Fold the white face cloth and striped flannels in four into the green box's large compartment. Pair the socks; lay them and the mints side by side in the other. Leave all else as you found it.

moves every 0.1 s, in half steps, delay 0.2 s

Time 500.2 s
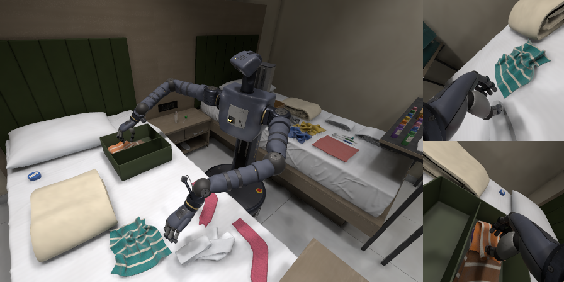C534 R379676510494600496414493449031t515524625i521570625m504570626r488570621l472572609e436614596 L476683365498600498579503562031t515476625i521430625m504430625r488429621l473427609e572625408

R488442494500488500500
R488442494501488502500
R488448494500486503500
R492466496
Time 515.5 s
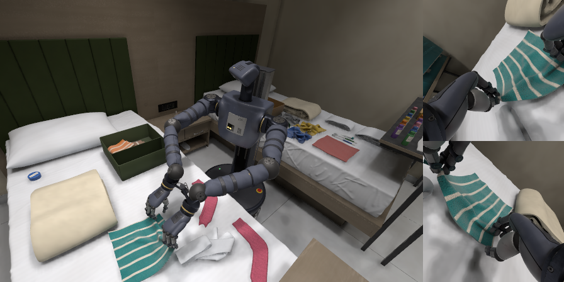C534 R451701396499600499425499434033t515523625i521571625m504571625r488571621l472573609e454638492 L473687358502597478584510553000t515460625i522445627m505447625r487453622l472451609e568632409

R500514500
R500512500
R500508500
R500508500
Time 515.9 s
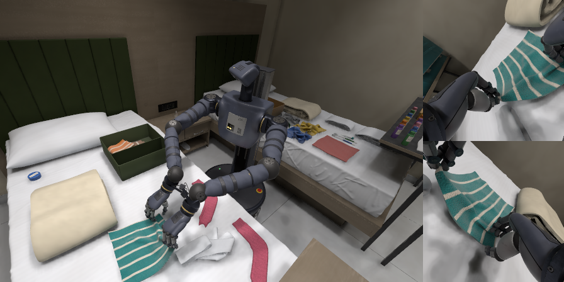C534 R451704396499600499424498434033t515523625i521571625m504571625r488571621l472573609e455640492 L473687358502597478584510553000t515460625i522445627m505447625r487453622l472451609e568632409

R500508500
R501508502
R501508502m500502501
R498508501
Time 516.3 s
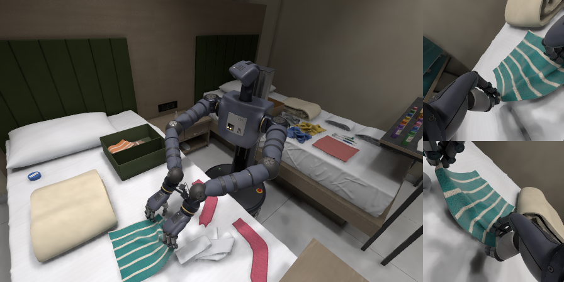C534 R451705396499600499424498435033t515523625i521571625m504570625r488571621l472573609e456641492 L473687358502597478584510553000t515460625i522445627m505447625r487453622l472451609e568632409

Rr499501501
R500506500500500500500
Rm500503501
Ri499500500r500502501
Rm500504501r500503501 L500500500
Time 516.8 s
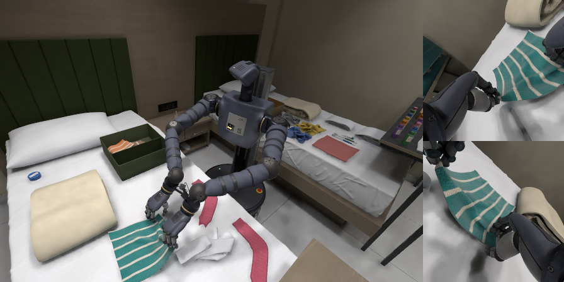C534 R451705396498600498424497435033t515523625i521571625m504569625r487570621l472573609e456641492 L473687358502597478584510553000t515460625i522445627m505447625r487453622l472451609e568632409

R501496502
R501488502
R501482502m500503501
R502480503
R509486509i501500500m500499500r500499499e490486507
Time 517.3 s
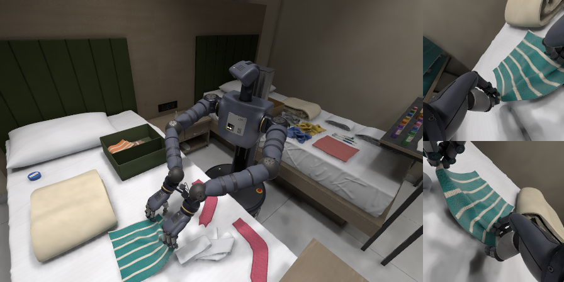C534 R451705396498600498424497435034t515523625i520571625m504572625r487572622l472573609e455641492 L473687358502597478584510553000t515460625i522445627m505447625r487453622l472451609e568632409

R515496514m500498500e491488504
R519502516502500499500
R519502516
R512506511 L501502502499500498500
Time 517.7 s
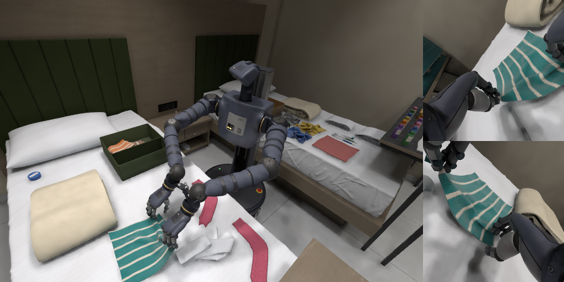C534 R453702398498600498424498435034t515523625i521571625m504572626r487572621l472573609e453638493 L473687358502597478584510553000t515460625i522445627m505447625r487453622l472451609e568632409

R505512504m500499499 L500502503
R500514500 L500502503497500500500
R500512500 L500502503
R501512502 L501502502
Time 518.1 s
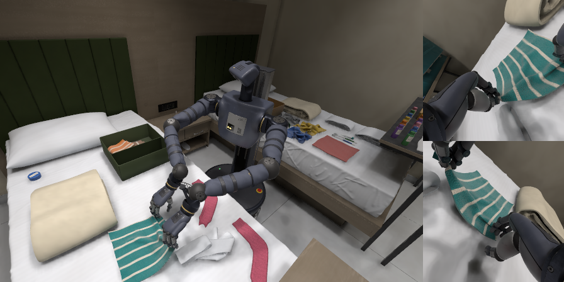C534 R455703400499600499424498435034t515523625i521571625m504571626r487572621l472573609e452639494 L473687358503597477584510553000t515460625i522445627m505447625r487453622l472451609e568632409

R504512502 L500502503499500498500
R507508507 L501504504
R514502512 L502504506
R516500516 L503504505
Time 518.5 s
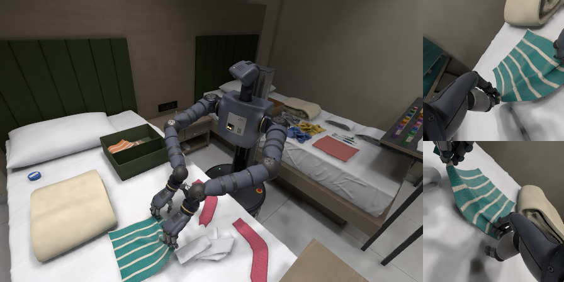C534 R456706400499600499424499435033t515523625i521571625m504571625r487572621l472573609e453640494 L473688358503597476584510553000t515460625i522445627m505447625r487453622l472451609e568632409

R516500516i499499500 L502504506
R516502516m500500501 L500504507
R517502517500502500500 L502504506499500498500
R517500517i500499500 L502504506
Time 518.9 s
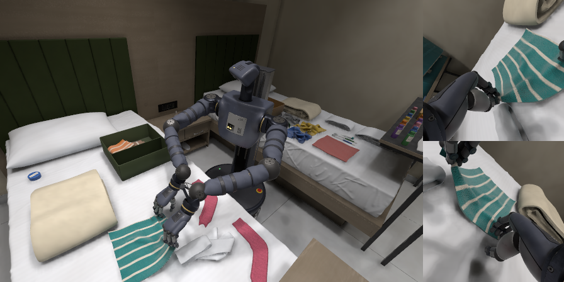C534 R459706403499600499424498434034t515523625i521572625m504571625r487572621l472573609e451641495 L474689360504597476584510553000t515460625i522445627m505447625r487453621l472451609e568633408

R516500516 L502504506
R516502516 L502504506
R516500513i500499500m500499499 L501504504498500501500
R509490509502502499500e497488500 L500502503
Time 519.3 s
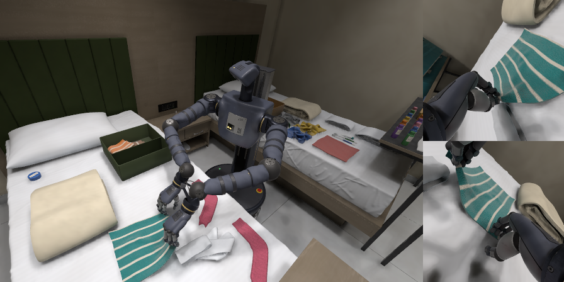C534 R462706407498600498424498435034t515523625i521571625m504572626r487572621l472573609e450641497 L474689361504597475584510553000t515460625i522445627m505447625r487453621l472451609e569633408

R500480500
R495472496
R495472496i500501500
hold
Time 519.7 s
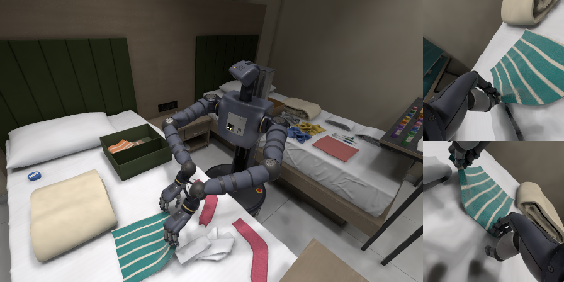C534 R464704409499600499423498436033t515523625i521570625m504571625r487572621l472573609e449639497 L474690362504597474584511553000t515460625i522445627m505447625r487453621l472451609e569633408

R499494498
hold
hold
R490502493498502501500
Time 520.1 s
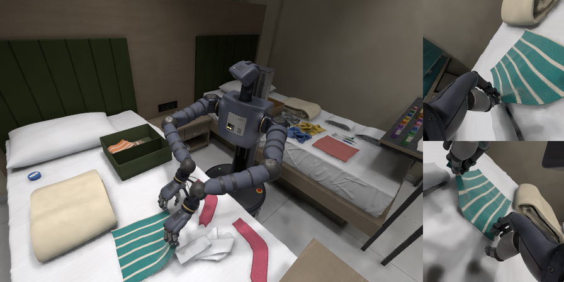C534 R464700408499600499423499436033t515523625i521571625m504571625r487572621l472573609e449638497 L474690362504597474584511553000t515460625i522445627m505447625r487453621l472451609e569633408

R480506482498506501500
R478506479498508501500
R481506479498506501500
R486506488
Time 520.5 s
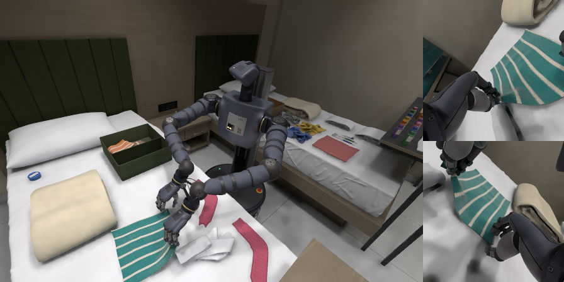C534 R461701405499600499421498438033t515523625i521571625m504571625r487572621l472573609e450638496 L474690362504597474584511553000t515460625i522445627m505447625r487453621l472451609e569633408

R495508496
R499510498
R500510500
R500508500
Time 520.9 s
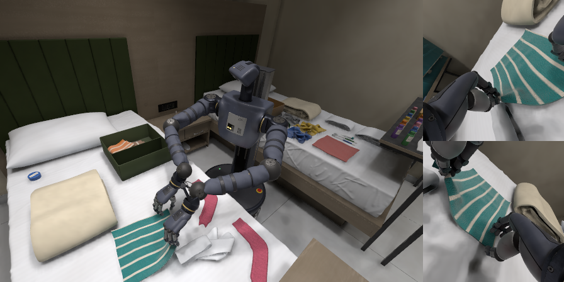C534 R458702403498600498420497440033t515523625i521571625m504571625r487572621l472573609e452639495 L474690362504597474584511553000t515460625i522445627m505447625r487453621l472451609e569633408

R500508500498500501500
R500508500
R500508500
R500508500
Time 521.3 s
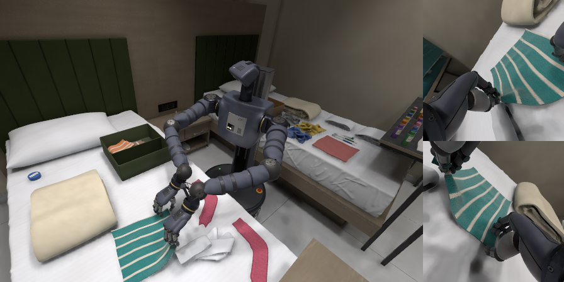C534 R458705403498600498420497440033t515523625i521571625m504571625r487572621l472573609e452641494 L474690362504597474584511553000t515460625i522445627m505447625r487453621l472451609e569633408

R501508502500500503500
hold
hold
hold
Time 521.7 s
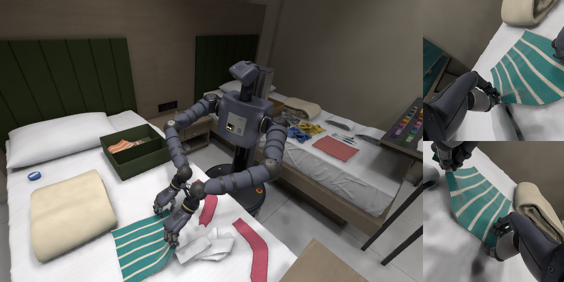C534 R458706403497600497420496440033t515523625i521571625m504571625r487572621l472573609e452641494 L474690362504597474584511553000t515460625i522445627m505447625r487453621l472451609e569633408

Rt500506500i500495500m500496500r500496500l500495500
hold
Rt500506500i500495500m500496500r500496500l500495500
Rt500505500i500494500m500495500r500496500l500495500
Rt500505500i500494500r500496500l500495500
